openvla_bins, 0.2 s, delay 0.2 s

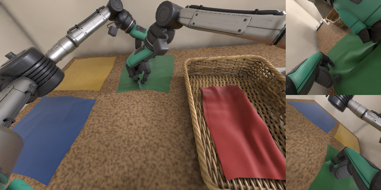R -8 -52 433, 14 67 73, -97 -4 23, 0, tips 16 40 122, 16 55 123, 6 45 62, -10 43 56, -22 42 51. L 24 -187 547, 16 55 82, -97 -4 22, 21, tips 15 -22 124, 15 -72 126, 7 -43 74, -10 -40 66, -21 -39 59. Base. Head 22 28. Camera 1096, -14 -66 -74

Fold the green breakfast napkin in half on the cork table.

128 127 127 128 128 128 2 128 128 128 128 127 128 128 128 128 128 128 128 128 128 128 128 126 127 128 128 128 31 128 126 128 129 130 128 128 128 128 128 128 128 128 128 128 128 128 128 128 128
